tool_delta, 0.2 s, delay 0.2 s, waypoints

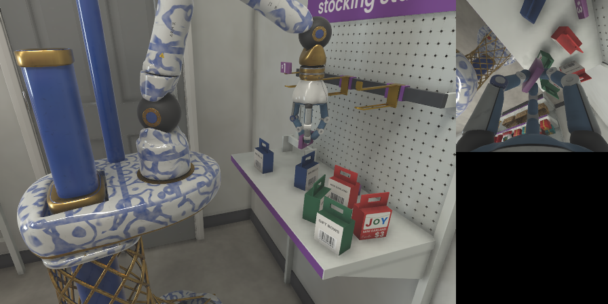R 209 242 706, 2 100 2, 67 0 -74, 17, tips 0 -11 147, 16 11 147, -15 12 147. Base. Camera 461, -1 38 93, 100 2 0

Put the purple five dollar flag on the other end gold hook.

R497515465500498539486t500517491i497489497m505488496 B500500500
